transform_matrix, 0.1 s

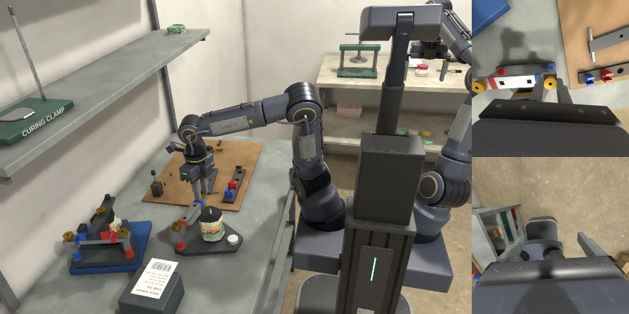R 418 -153 311, 0 0 -100, 0 -100 0, 110. L -122 519 114, 0 0 -100, 96 -29 0, 24. Base. Camera -954 124 799, 81 26 -53, 27 -96 -7
right matrix: 1.000 0.000 -0.002 0.418 0.000 -1.000 0.000 -0.153 -0.002 0.000 -1.000 0.311; gripper: 0.110
left matrix: 0.293 0.956 0.002 -0.122 0.956 -0.293 0.001 0.519 0.002 0.001 -1.000 0.114; gripper: 0.024
base: 0.000 0.000 0.000

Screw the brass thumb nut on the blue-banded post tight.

right matrix: 1.000 0.000 -0.001 0.418 0.000 -1.000 0.000 -0.153 -0.001 0.000 -1.000 0.311
left matrix: 0.432 0.902 0.001 -0.122 0.902 -0.432 0.001 0.519 0.001 0.001 -1.000 0.113; gripper: 0.018
